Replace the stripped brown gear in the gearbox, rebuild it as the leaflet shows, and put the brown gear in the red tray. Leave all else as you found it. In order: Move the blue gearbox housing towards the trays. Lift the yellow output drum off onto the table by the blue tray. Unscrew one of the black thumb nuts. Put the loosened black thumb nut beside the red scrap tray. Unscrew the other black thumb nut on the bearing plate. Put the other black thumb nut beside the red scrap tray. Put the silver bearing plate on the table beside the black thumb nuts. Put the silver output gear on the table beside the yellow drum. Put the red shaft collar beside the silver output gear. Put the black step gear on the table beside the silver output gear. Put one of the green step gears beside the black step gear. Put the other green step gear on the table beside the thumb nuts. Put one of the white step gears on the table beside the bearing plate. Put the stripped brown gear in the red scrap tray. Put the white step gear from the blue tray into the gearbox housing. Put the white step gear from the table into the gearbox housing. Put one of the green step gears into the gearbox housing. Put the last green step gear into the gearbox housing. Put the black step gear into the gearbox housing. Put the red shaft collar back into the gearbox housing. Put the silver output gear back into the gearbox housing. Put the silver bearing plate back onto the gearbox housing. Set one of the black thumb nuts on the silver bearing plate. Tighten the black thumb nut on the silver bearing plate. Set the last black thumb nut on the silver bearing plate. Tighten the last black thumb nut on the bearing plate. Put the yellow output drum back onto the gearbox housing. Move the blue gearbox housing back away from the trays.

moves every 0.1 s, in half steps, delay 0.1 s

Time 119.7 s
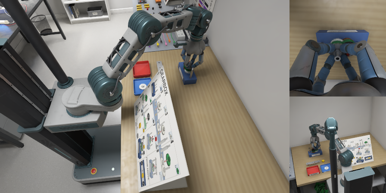C553 R555650418500600500564500577023t500478658i521500658m500520658r479500658e495573381

hold
hold
R500492500
R500480500e500502496
R500466500
R500462498
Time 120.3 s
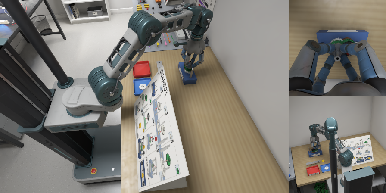C553 R555648419500600500564500577023t500478658i521500658m500520658r479500658e495573380

R500474500
hold
hold
hold
R482498486
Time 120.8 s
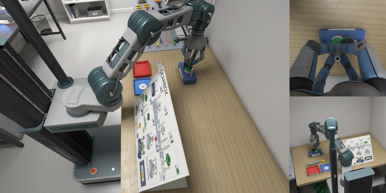C553 R555643418500600500564500577023t500479658i521500658m500520658r479500658e494572380

R462498468
R440496451
R429502442
R433526443
R446552448
